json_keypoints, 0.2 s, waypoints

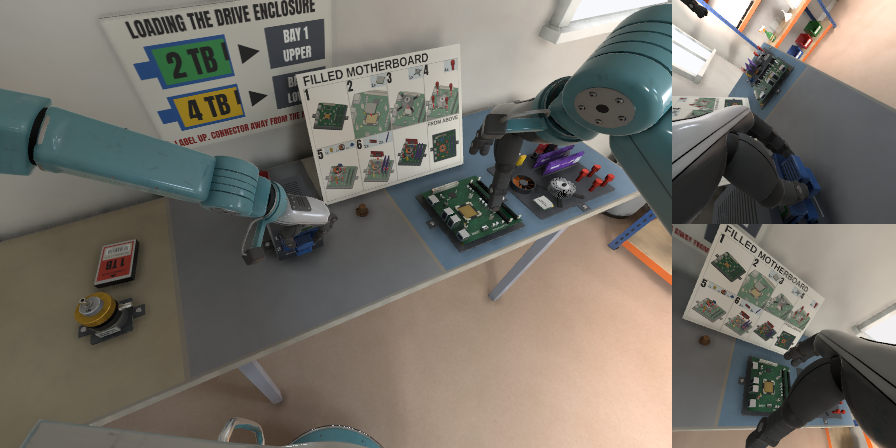R 489 -180 270, 0 0 -100, 100 0 0, 96, tips 15 -12 123, 21 106 124, 4 106 125. L 472 95 91, 13 8 -99, -49 87 0, 40, tips 14 -14 124, 19 -58 125, 4 -80 126. Base. Head 6 52. Camera 130 7 577, 62 6 -78, 10 -100 0
{"right": {"points": [489.3, -180.1, 390.2, 431.3, -180.1, 270.2, 547.3, -180.1, 270.2], "thumb": [15.0, -12.0, 123.1], "index": [21.2, 105.6, 124.3], "middle": [4.0, 106.3, 125.3]}, "left": {"points": [456.3, 85.0, 209.3, 457.5, 120.5, 90.8, 487.0, 68.7, 90.6], "thumb": [14.0, -14.1, 124.3], "index": [18.8, -57.9, 125.5], "middle": [3.8, -79.6, 125.6]}, "base": [0.0, 0.0, 0.000], "head": [0.098, 0.900]}

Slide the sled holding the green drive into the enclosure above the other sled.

{"right": {"points": [489.2, -180.1, 390.5, 431.3, -180.1, 270.5, 547.3, -180.1, 270.6]}, "left": {"points": [463.3, 88.7, 210.1, 464.5, 125.4, 91.8, 494.8, 72.2, 91.4], "thumb": [14.4, -13.8, 124.3], "index": [20.7, -59.4, 125.5], "middle": [4.1, -80.2, 125.6]}, "base": [0.1, 0.0, 0.000]}
